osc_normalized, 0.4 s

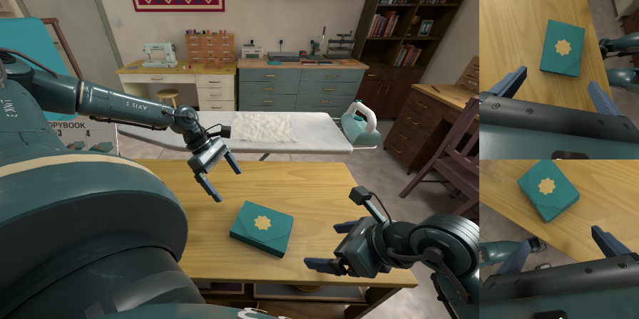R 381 76 127, 5 56 -83, 100 -9 0, 110. L 349 357 144, 18 -54 -82, -95 -32 0, 110. Base. Head 44 38. Camera 91 60 539, 56 55 -62, 70 -72 0

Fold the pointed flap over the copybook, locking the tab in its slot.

done
